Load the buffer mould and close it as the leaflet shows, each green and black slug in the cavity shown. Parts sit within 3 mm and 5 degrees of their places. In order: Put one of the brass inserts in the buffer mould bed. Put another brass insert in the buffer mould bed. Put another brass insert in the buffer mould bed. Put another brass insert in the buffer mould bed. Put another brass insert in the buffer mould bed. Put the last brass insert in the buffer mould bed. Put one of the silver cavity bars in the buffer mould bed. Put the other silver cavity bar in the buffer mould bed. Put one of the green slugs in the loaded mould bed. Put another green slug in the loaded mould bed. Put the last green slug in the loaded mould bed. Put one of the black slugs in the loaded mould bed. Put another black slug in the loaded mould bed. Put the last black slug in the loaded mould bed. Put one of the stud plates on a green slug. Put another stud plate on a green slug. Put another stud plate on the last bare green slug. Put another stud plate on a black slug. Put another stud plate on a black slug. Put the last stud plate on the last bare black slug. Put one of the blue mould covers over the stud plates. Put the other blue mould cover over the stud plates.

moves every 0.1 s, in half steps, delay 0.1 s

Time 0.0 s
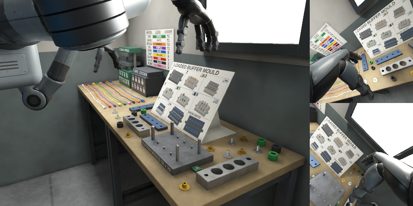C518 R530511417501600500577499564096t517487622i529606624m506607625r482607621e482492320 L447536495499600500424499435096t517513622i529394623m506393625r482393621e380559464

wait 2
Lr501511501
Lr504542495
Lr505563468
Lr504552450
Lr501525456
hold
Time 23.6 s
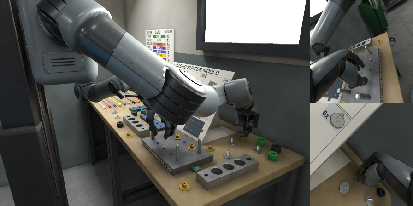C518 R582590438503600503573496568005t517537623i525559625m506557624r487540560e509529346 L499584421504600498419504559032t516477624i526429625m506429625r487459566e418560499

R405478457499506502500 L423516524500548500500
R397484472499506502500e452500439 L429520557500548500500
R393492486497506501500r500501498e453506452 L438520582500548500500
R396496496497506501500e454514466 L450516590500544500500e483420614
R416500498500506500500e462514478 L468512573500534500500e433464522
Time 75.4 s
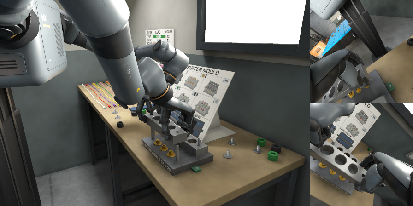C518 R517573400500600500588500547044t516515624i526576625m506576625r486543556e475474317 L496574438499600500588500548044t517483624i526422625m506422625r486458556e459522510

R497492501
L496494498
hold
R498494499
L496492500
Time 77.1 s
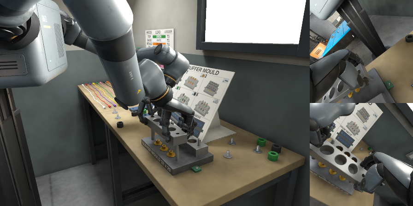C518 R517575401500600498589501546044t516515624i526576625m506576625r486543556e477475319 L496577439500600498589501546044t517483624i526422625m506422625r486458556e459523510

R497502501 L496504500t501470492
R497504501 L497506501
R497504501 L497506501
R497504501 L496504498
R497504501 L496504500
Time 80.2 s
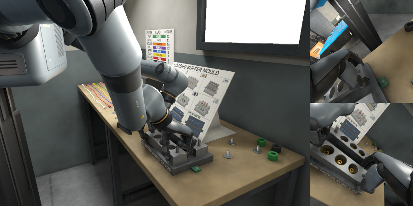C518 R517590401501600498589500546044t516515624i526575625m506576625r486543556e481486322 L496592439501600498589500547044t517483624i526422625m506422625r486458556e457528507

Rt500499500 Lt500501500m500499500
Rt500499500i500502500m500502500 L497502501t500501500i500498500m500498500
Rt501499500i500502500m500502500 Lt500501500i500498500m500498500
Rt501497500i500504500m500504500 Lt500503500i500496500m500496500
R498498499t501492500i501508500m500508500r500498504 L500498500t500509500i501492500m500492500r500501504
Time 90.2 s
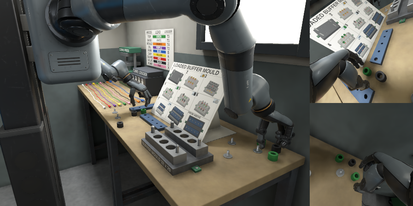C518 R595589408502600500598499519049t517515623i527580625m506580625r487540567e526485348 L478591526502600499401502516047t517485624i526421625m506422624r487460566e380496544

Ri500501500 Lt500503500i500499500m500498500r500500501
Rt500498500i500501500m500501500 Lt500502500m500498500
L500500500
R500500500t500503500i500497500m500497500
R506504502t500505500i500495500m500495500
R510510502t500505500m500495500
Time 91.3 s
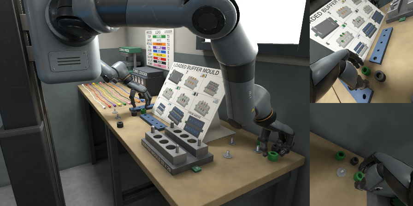C518 R597595408502600500598498519033t517521624i526571625m506570625r487540567e528490351 L478592526502600500401502516049t517486624i527420625m506420624r487460567e380497544

Rt500504500i499495500m500495500
Rt500504500i499494500m500495500
R500500500t500504500i499494500m500495500
Rt500501500i500499500m500499500
Rt501506499i500498499m500498499r500500499
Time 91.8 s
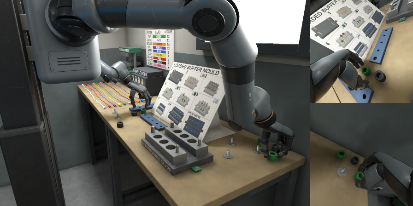C518 R597596408502600500598498519024t517524624i525564625m506564625r487540567e528490351 L478592526502600500401502516049t517486624i527420625m506420624r487460567e380497544

Rt501511497i500496498m500496498r500500497
R500498500t501514497i499493498m500494498
R497488501m500494498r500500497
R493474501t501513497i499492498m500493497r500500497
R472462504500496500500r500500497
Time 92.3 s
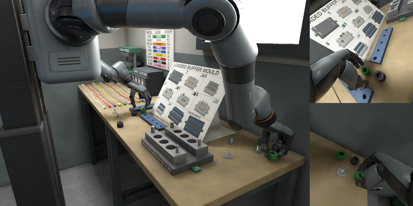C518 R597594408502600500598498519021t517527623i525564625m506564625r487540564e528488350 L479592526502600500401502516049t517486624i527420625m506420624r487460567e380497544

R448456506500492500500r500500497
R421460513500488500500
R403468516500486500500m500494498r500500497e475472461
R394476521500484500500e477474467
R392484527499484502500
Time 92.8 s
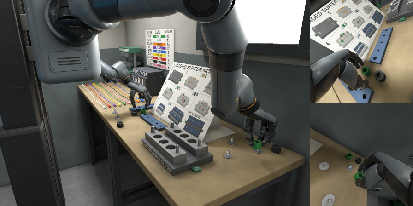C518 R578584411503600501596497528021t517527623i525564625m506563624r487540559e522480340 L478592526502600500401502516049t517486624i527420625m506420624r487460567e380497544

R392492536499484502500r500501498
R393498538499484502500
R395494530500484500500
R394488517500482500500r500502499e488498486
R398484501501482503500
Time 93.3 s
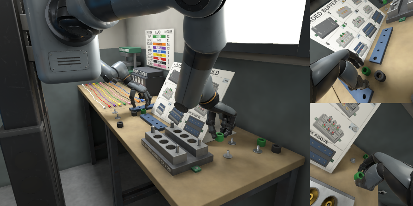C518 R549581420503600501591497542021t517527623i525564625m506564624r487541557e519481336 L478592526502600499401502516049t517486624i527420625m506420624r487460567e380497544

R412482494501486503500
R437492491499490502500
R464502494500494500500
R484506496
R496504500499498502500
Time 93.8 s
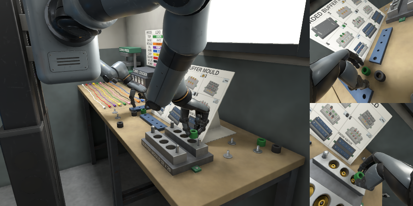C518 R532579419502600501586497551021t517527623i525564625m506563624r486543556e514481331 L478592526502600500401502516049t517486624i527420625m506420624r487460567e380497544

hold
hold
Lt500497500i500503500m500503500
R503504499 L503500497t500495500i500505500m500505500
R504508500 L508502497t500495500
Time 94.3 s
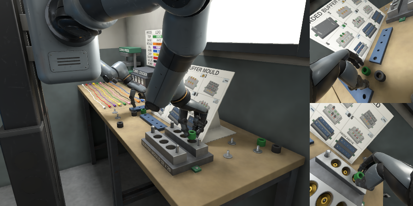C518 R532580419502600501586498552021t517527623i525564625m506563624r486543556e515481332 L479592526502600500401502516045t517484624i526423625m506422624r487460567e380497544

R503510499 L510504496i500502500m500501500
R500510500 L508506497t501489498i500505499m500505499r500500498
R500510500 L506506496t500498500i500502500m500501500r500500501
R500510500 L506508496t500493499i500505500m500504500r500500499
R500510500 L505508498t499505501i500499501m500499501r500500501
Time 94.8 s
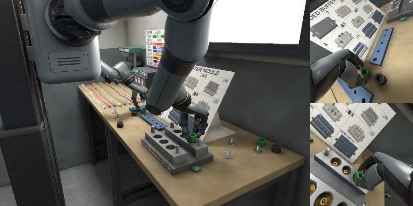C518 R532583419501600501586498552021t517527623i525564625m506563624r486543556e516483333 L481593525502600500401502516033t517477623i526428625m506427624r487460566e381501545

R499508502 L504510500i500498500
R500506500 L503510499
R498502499 L501510498t500502500
R498500499 L501510498
L501510498
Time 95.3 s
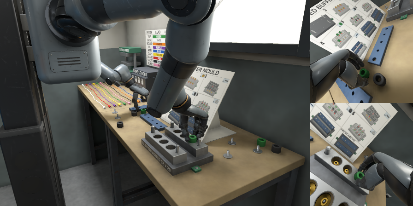C518 R532584419502600501586498552021t517527623i525564625m506563624r486543556e516484333 L481596525502600500401502516038t516481624i526426625m506426625r487460567e381504544

hold
hold
hold
R500500500t500506499i500496499m500497499 L500502500t500494500i500505500m500506500
R500502500t500499500i500499500m500499500
Ri500501500m500501500e503498503 Li500505500m500506500
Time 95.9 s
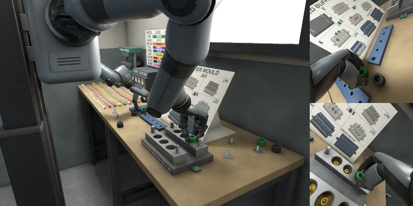C518 R532584419502600501586498552021t517526624i525564625m506564624r486543556e516484333 L482597525502600500401502516033t517478624i526428625m506429625r487460567e381505544

Rt500499500i500502500m500502500 Lt500495500i500505500m500506500
Rt500499500i500503500m500503500 Lt500496500i500505500m500506500
R500498500t500498500i500503500m500503500 Lt500501500i500505500m500501500
R500488500t500492500i501510500m500510500r500498504 Li500503500m500500499
R502478501t500488500i501513500m500513500r500497506 Lt501493498i500501499m500504498
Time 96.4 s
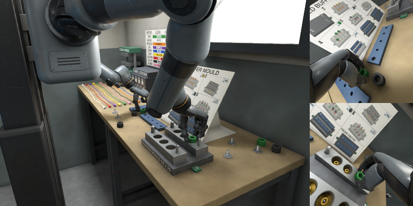C518 R532584419501600501586498552028t517523624i525568625m506567625r486543556e516483333 L482597525502600500401502516025t516476624i525435625m506434625r487460567e381505544

R512470503500498500500t500491500r500498507 Lt501487497i500503499m500507498r500500497
R526470506500494500500t500496500r500499506 L500498500m500506498
R551482512500488500500r500500504 L500488500t501490498r500500497
R576498516500482500500r500500503e514482519 L504476495i500504499m500506498r500500497
R593510521502476501500e523490529 L515466480r500500497
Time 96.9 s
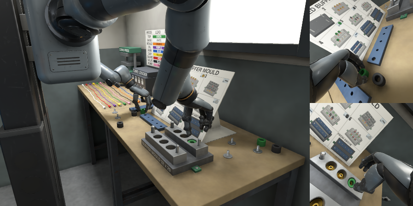C518 R540578421502600501582498557050t517514624i527580625m506580625r487540565e516478334 L481595525502600500401502516022t517473623i525435625m506435625r487460563e381503544

R601516522501474498500e529498536 L528460459500504500500t501490498r500500497
R603518519501472498500e530502538 L543462438500506500500r500500497
R603516517502470501500 L553470420500508500500t501489498i500504499
R603518512502466501500 L557476413500508500500m500506498r500499497
R603518512501464498500 L558480412500508500500
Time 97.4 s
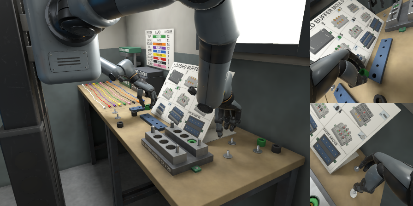C518 R567582426501600501564498576050t517514624i527580625m506580625r487540566e524478345 L492586510502600500402502521021t517473624i525435624m506435625r487460559e389513545

R603520512501466498500 L560484408498510499500t501488497i500505499m500507498
R602518514500468500500 L558484407498508499500r500499499
R593518515500472500500 L552482407500506500500t501487496m500508497
R581518514501476498500 L546478404500504500500r500499499
R555518508501484498500 L536474402t501488497i500506498
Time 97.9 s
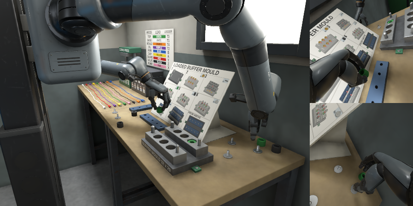C518 R593588429500600501539499592050t517514624i527580625m506580625r487540566e533487364 L506582485502600500404502527021t517472623i525435625m506435625r487458557e409535539

R532512502501492498500 L524470400498498499500r500499500
R513506499501496498500 L508470397498496499500
L495472396
L483480395
L474488396500504500500
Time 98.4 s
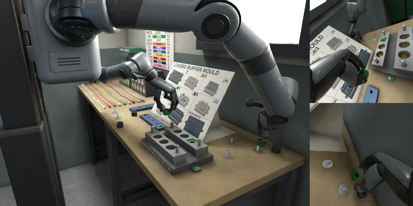C518 R599590430501600502532498595050t517514624i527580625m506580625r487540566e533492368 L510574458502600499403502526021t516473623i525435624m506436625r486457557e425549525

L468496398500508500500e537526448
L467502402498510499500
L470518416497508501500
L476532434499506502500
L486534462
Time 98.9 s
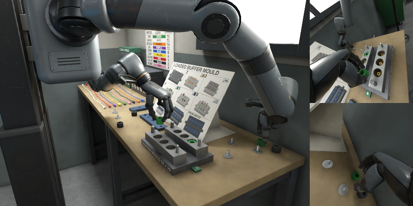C518 R599590430501600502533498595050t517514624i527580625m506580625r487540566e533492368 L502576433502600499405502532021t516473623i525435624m506436625r486457557e431555512

L493528484
L499516497
hold
hold
R500500500t500503500i500497500m500497500
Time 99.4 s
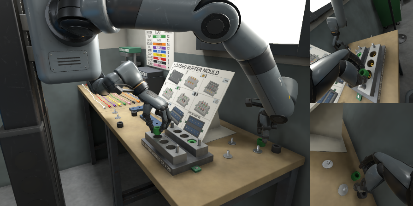C518 R599590430501600502533498595050t517514624i527580625m506580625r487540566e533492368 L501581429502600499405502533021t516473623i525435624m506436625r486457557e430556511

R498502504t500505500i500495500m500495500 L501502498
R499506508t500505500m500495500 L502506494
R499508508t500502500i500499500m500499500 L500508494
R498508506t501507499i500497499m500497499r500500499 L501510498
R498510504t500501500i500498500m500499500r500500501 L500510500
R499510502t500505499i500496499m500496499r500500499 L500510500
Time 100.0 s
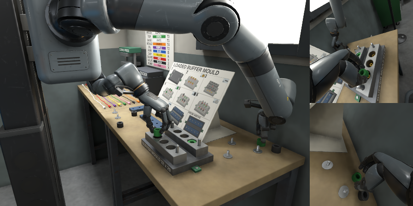C518 R599592431501600502533498595037t517521623i526575624m506574624r487540566e533494369 L501583428502600499405502533021t516473623i525435624m506436625r486457557e430556510

R499510502t500498500i500500501m500500501r500500501 L498510499
R499510502i500501500m500501500 L500510500
R499512502 L500506500
R500510500 L500502500501500498500
R500506500
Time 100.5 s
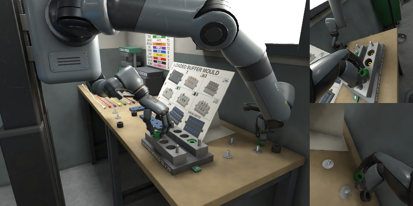C518 R599595432501600502532498595038t517520623i526574625m506574624r487540567e533496370 L501585428502600499405502533021t516473623i525435624m506436625r486457557e429556511

hold
hold
hold
Rt500505500i500496500m500495500 Lt501494499i500502500m500504499
R500502500 L500502500t501500500i500501500m500501500
Ri500496500 Lt500501500i500499500m500499500
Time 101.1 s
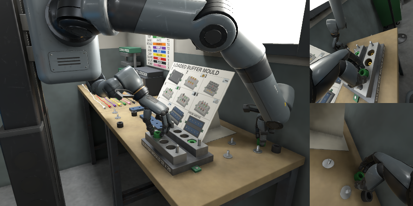C518 R599596432501600502533498595032t517523623i526572625m506571624r487540567e533497370 L501585428503600499405503533022t517474624i525435625m506435625r486457557e429556511

Rt500503500i500496500m500495500 Lt500501500i500498500m500498500
Rt500503500i500496500 Lt500501500i500497500m500498500
Rt500503500i500496500m500495500 L499496502t500502500i500497500m500497500
Rt500499500i500496500m500500501 L499488502t500508500i501492500m500490500r500501504
Ri500495500m500501500 L499476502t500511500i501488500m500487499r500502506
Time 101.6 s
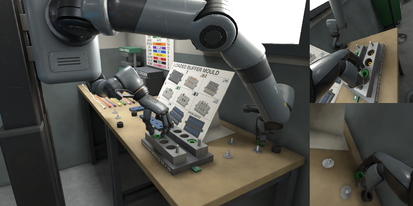C518 R599596432501600502533498595025t517525624i525566625m506566625r487540567e533497370 L501584429503600499405503533031t517478624i526430625m506430625r486457557e429556511

Rt499500500i500501500m500499500 L499464508500502500500r500503507e511494509
R500498500t500507499i500499500m500496499r500500499 L495460522r500502506
R500490500t501510498i500499499m500495498r500500497 L490476550500504500500
R496478500500502500500t501507499 L487498574500508500500
R476470495500506500500i500497499r500500497 L481516592500510500500r500500501
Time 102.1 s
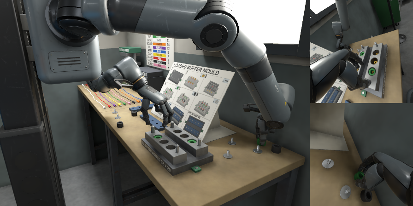C518 R599594432501600502533498594023t517526623i525566624m506565624r487540565e533495369 L499578438503600499407503536050t517486624i527420625m506420624r487460566e426552519

R454468492500510500500t500507499i500496499m500496499r500500497 L477528597500510500500
R428472485500514500500t500509498m500495499r500500497 L467534595502512501500
R408476481500518500500t501510498i500495499r500500497 L455536588502516501500e429418579
R397482481499520502500t501511497m500494498r500500497 L439534568500522500500
R398484486499520502500t501512497i500495499 L428530548500526500500e441410554
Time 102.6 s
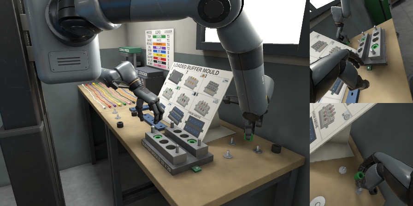C518 R579587428502600502546498589022t516527623i525565624m506565625r487540560e528483352 L489586461502600499413502549050t517487624i527420625m506420624r487460566e406533540

R417488492501516503500t501513497i499494499m500492498r500501497 L435520532500520500500e483404556
R439490496502512501500m500492497 L448512522500514500500e539388564
R451496497499508502500 L457510521502510501500e553392554
R455496499499508502500r500501499 L458508524501508503500e529412534
R437492500499512502500 L445506534499508502500e498416521
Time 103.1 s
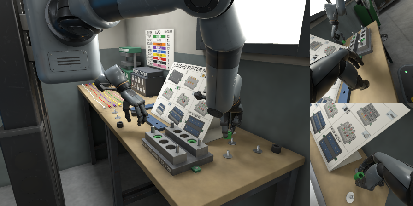C518 R562584427501600502557498582021t516527623i525564625m506564625r487542557e523481342 L474590469502600499420502560050t517487624i527420625m506420624r487460566e410507553

R412486503500518500500e482496475 L428504553499508502500e462408508
R394482506500522500500 L422502563e441408497
R392482505500522500500 L427504561
R403486505500518500500 L448508548
R413490505499516502500 L468510530499502502500
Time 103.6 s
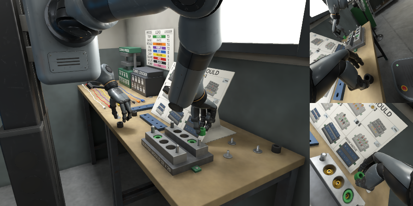C518 R536580428502600502571497571021t516527623i525564625m506564625r487542557e518482336 L457590483502600499422503562050t517487624i527420625m506420624r487460566e397486553

R436496504499514502500e504512502 L485510515
R458504502500508500500e505514509
R478506500500504500500e504508506
R492504499
hold
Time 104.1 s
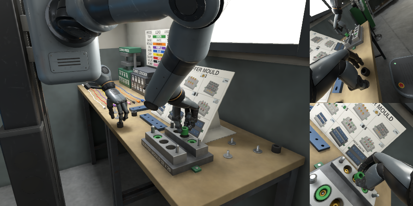C518 R526580429502600502576497565021t516527623i525564625m506564625r487542557e519485336 L455592485502600498422503563050t517487624i527420625m506420624r487460566e396485552

L500500500
R499500502 Lt500499500
R501502503 L501500498t500495500i500505500m500504500
R504504502 L503502497
R504508502 L505504493t500495500i500505500m500504500
R502508501 L507504494t500498500i500501500m500501500
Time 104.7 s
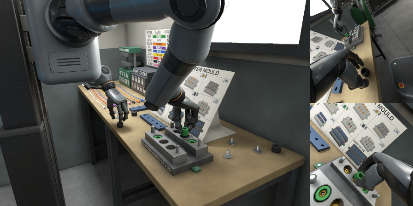C518 R526581429501600502576498565021t516527623i525564625m506564625r487542557e519485337 L455592484502600498422502563042t517482624i526425625m506424624r487460566e397486552

R500508500 L507504494t501494499i500503500m500502500r500499499
R500508500 L506506496t500499500i500501500m500500501r500500501
R500510500 L503508497t500495499i500503500m500503500r500500499
R500510500 L502508496t500502500i500499500m500501500r500500501
L501508498i500499500
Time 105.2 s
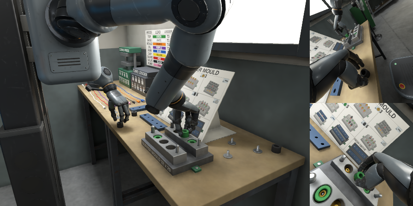C518 R527584429501600502576498565021t516527623i525564625m506564625r487542557e520487338 L457594483502600498422502563035t517478623i526427625m506426624r487460566e398489553

R500502500 L503510499
L503510499
R500500500498500499500t503513497m500494498r500501499 L500508500
L500506500
hold
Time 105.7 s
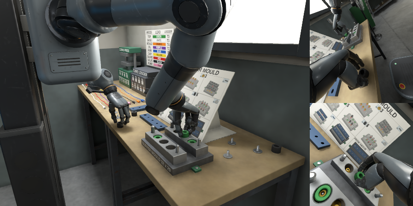C518 R527584429502600501576498565021t517527623i525564625m506564625r486543556e520487338 L457596483502600498422502563038t517481623i526426625m506426624r487460567e398491553

hold
Rt501512497
R500500500t500506499i500497499m500497499 Lt500496500i500505500m500505500
R500502500t500499500i500501500m500501500 L500502500
Lt500496500i500505500m500505500
Rt500499500i500502500m500502500 Lt500496500i500505500m500505500
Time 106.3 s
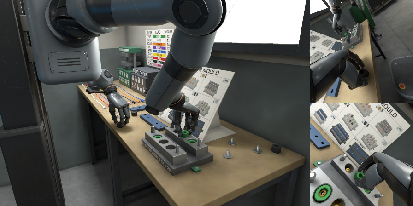C518 R527584429502600501576498565023t517526624i525565625m506565625r486543556e520487338 L457596483502600498422502563031t517477623i526430625m506430624r487460567e398492553

Rt500498500i500502500m500502500 Li500505500m500505500
R500498500t500497500i500503500m500503500 Lt500497500i500505500m500505500
R500490500t500490500i501509500m500509500r500498504 Lt499500500i500505500m500505500
R503478499t500488500i501513500m500513500r500499505 Lt500498500i500501500m500501500
R512470498500506500500t500491500m500510500r500499505 Lt501492499i500502499m500502499r500500498
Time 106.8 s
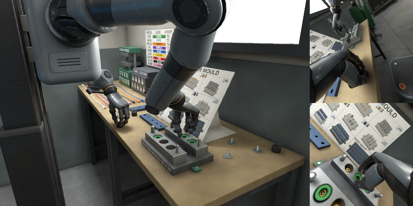C518 R527583429502600501576498565036t517519624i526572625m506572625r487542558e520486337 L457596483502600498422502563024t517476624i525436625m506436625r487460567e398492553

R527468498500514500500t500496500r500499506 L500498500t501486497i500504498m500503498r500500497
R558476496500526500500r500499505 L500488500m500505498
R585488494500538500500r500499504e511488515 L506478496t501487497i499507499m500507498r500500497
R599500491500546500500e520490525 L525474482500498500500i499508498r500500497
R605508487500548500500r500500501 L546476467500496500500
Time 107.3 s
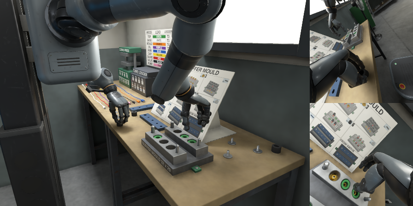C518 R541577428502600501588498547051t517513624i527580625m506580625r487540566e521482339 L458593482502600498422502563021t517473623i525436625m506436625r487460563e400490553

R604514478500548500500r500500501 L568482450500494500500r500500497
R601516470500548500500 L582488437500494500500
R597520458499546497500 L587494430500494500500
R594524455499542497500e513508521 L588492428501494498500i500506499r500499497
R594526457500542500500 L589484431501494498500
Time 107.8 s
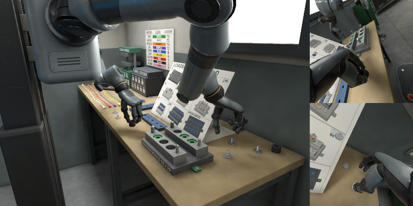C518 R568581420502600500600498504051t517513624i527580625m506580625r487540567e525485345 L478590467501600498419502559020t517473623i525437624m506436625r487460559e421509554

R597526469500544500500 L588474435500494500500e608546473
R600522494498544499500 L582458439500494500500e605524472
R599518517498544499500 L576444441498494499500r500498499e597512469
R588514534499540497500 L565444432498494499500e594514461
R570514540499532497500 L549452418500494500500e594524446
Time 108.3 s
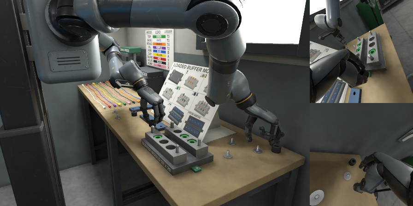C518 R595588416501600499593499464051t517513624i527580625m506580625r487540567e532492362 L500581450501600498416502554020t517473623i525436625m506436625r486458556e449516545

R546514530498522499500 L530470402501494498500e587540430
R526514515500512500500 L514490393499494497500e576550417
R510510506501504498500 L506510396498494499500e559552414
L502522412500494500500e542546420
L498526443e520534446
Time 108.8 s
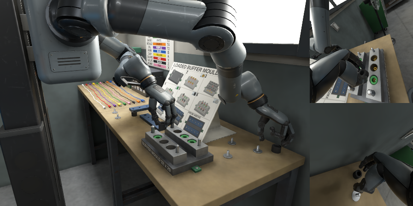C518 R604591422502600499587498451051t517513624i527580625m506580625r487540567e533497372 L506578424501600499413502550020t517473623i525436625m506436625r486457556e467528524

L498524473e504520474
L499516493e497508492
Le498502499
hold
hold
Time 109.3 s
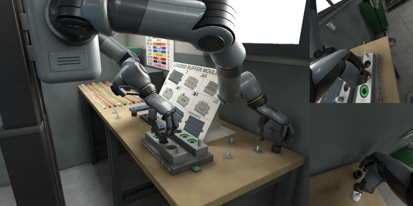C518 R604591422502600499588498452051t517513624i527580625m506580625r487540567e533497372 L506582418502600499413502549020t517473623i525436625m506436625r486457556e468531520

hold
R500498500
hold
R500498500
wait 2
R501500498t500505500i500495500m500494500 L502502501
R504500495 L504504502
